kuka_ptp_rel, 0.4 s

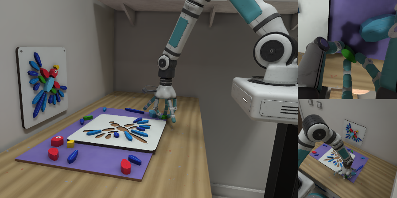R joints 29 33 122 0 25 104, 439 -212 32, 0 0 -100, -68 -73 0, 30, tips 0 -23 147, 109 -35 133, 14 19 146, -13 18 147, -109 -35 133. Torso joints 689. Base. Camera 335 817 350, 17 -96 -23, -98 -18 5

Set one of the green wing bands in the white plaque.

PTP_REL {A1 -3.69, A2 -2.86, A3 0.06, A4 -0.03, A5 2.79, A6 -22.74}
GRIP(26.6)
